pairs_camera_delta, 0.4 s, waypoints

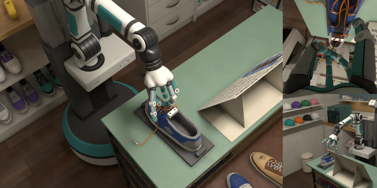R 95 41 1100, 33 88 34, 90 -19 -39, 0, tips 0 -6 135, 89 -29 145, 4 4 136, -7 4 134, -89 -29 145. Base. Camera 1114, -8 -58 -81

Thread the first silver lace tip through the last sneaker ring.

position x=-2 y=+10 z=-1 rotation rx=-3.2 ry=-1.7 rz=-3.9 thumb thumb_x=+0 thumb_y=+11 thumb_z=-10 index index_x=+0 index_y=+0 index_z=+0 middle middle_x=-8 middle_y=-9 middle_z=-8 ring ring_x=+8 ring_y=-6 ring_z=-7 little little_x=+0 little_y=+0 little_z=+0 | base forward=+0 left=+0 turn_left=+0.0
